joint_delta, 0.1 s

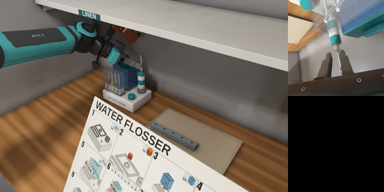R joints -9 -6 108 -57 48 77, 729 -32 1042, 66 -53 -54, 63 78 0, 20. Camera 92 -566 1456, 65 51 -56, 62 -79 0

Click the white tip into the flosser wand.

R502468538458490530500
